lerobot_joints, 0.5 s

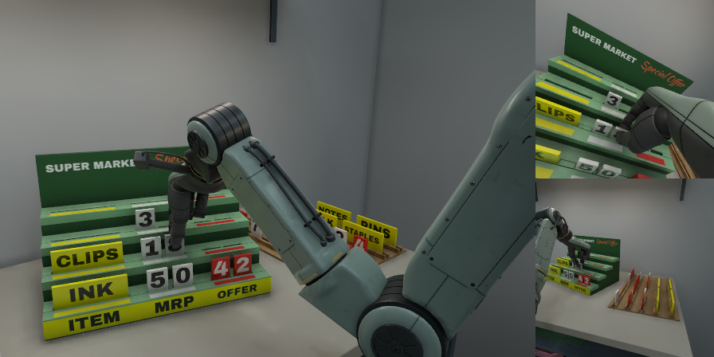R joints -40 16 118 -25 -95 39, 552 312 107, 13 15 -98, 99 -13 11, 0, tips 20 47 148, 23 66 150, 8 54 76, -14 52 68. Torso joints 633. Base. Camera -169 424 416, 90 -35 -27, -36 -93 3
{"j1.pos": -40.5, "j2.pos": 15.8, "j3.pos": 118.0, "j4.pos": -24.7, "j5.pos": -95.3, "j6.pos": 39.5, "grip.pos": 0, "thumb_x.pos": 20.2, "thumb_y.pos": 46.9, "thumb_z.pos": 148.1, "index_x.pos": 22.8, "index_y.pos": 66.0, "index_z.pos": 150.2, "middle_x.pos": 7.8, "middle_y.pos": 54.5, "middle_z.pos": 76.1, "ring_x.pos": -14.2, "ring_y.pos": 51.9, "ring_z.pos": 67.6, "t1.pos": 633.0, "forward.pos": 0.0, "left.pos": 0.0, "turn_left.pos": 0.0}

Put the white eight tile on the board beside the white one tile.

{"j1.pos": -41.9, "j2.pos": 13.1, "j3.pos": 119.1, "j4.pos": -27.8, "j5.pos": -90.2, "j6.pos": 40.9, "grip.pos": 0, "thumb_x.pos": 20.6, "thumb_y.pos": 48.8, "thumb_z.pos": 147.6, "index_x.pos": 23.1, "index_y.pos": 63.1, "index_z.pos": 149.2, "middle_x.pos": 7.8, "middle_y.pos": 54.6, "middle_z.pos": 76.1, "ring_x.pos": -14.2, "ring_y.pos": 52.0, "ring_z.pos": 67.6, "t1.pos": 633.0, "forward.pos": -0.1, "left.pos": 0.0, "turn_left.pos": 0.0}
